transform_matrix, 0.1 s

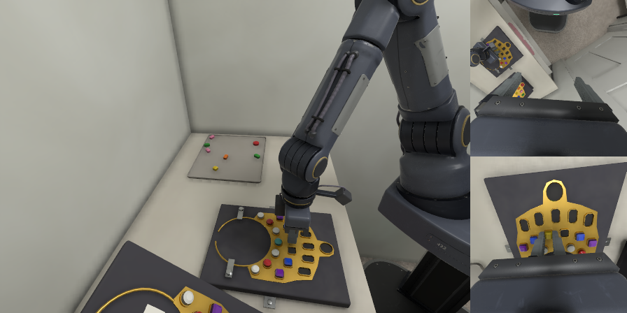R 408 -317 41, 0 0 -100, 76 65 0, 15. L 376 31 467, 0 0 -100, 0 100 0, 110. Base. Camera 722 -117 518, -50 -65 -57, -77 64 -5
right matrix: -0.653 0.757 -0.005 0.408 0.757 0.653 -0.001 -0.317 0.002 -0.004 -1.000 0.041; gripper: 0.015
left matrix: -1.000 0.000 -0.001 0.376 0.000 1.000 0.001 0.031 0.001 0.001 -1.000 0.467; gripper: 0.110
base: 0.000 0.000 0.000

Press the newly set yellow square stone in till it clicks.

right matrix: -0.653 0.757 -0.006 0.407 0.757 0.653 -0.001 -0.317 0.003 -0.005 -1.000 0.039; gripper: 0.025
left matrix: -1.000 0.000 -0.001 0.376 0.000 1.000 0.000 0.031 0.001 0.000 -1.000 0.467
